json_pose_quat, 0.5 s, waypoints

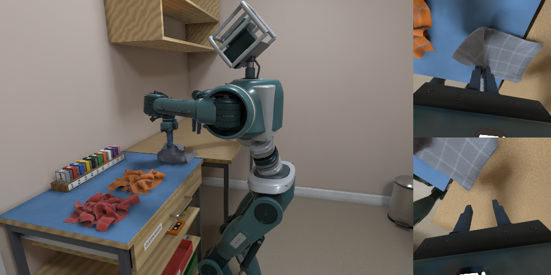R 426 -320 932, 8 0 -100, 83 -56 7, 44. L 471 -95 915, -1 -1 -100, 12 -99 1, 8. Base. Camera -217 1005 1303, 38 -88 -27, -92 -39 -2
{"right": {"position": [0.426, -0.320, 0.932], "rotation": [0.018, 0.882, 0.469, 0.037], "gripper": 0.044}, "left": {"position": [0.471, -0.095, 0.915], "rotation": [0.006, 0.998, 0.061, -0.006], "gripper": 0.008}, "base": [0.000, 0.000, 0.000]}

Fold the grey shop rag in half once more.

{"right": {"position": [0.426, -0.320, 0.931]}, "left": {"position": [0.472, -0.086, 0.915], "rotation": [0.006, 0.998, 0.066, -0.006], "gripper": 0.007}, "base": [0.000, 0.000, -0.013]}
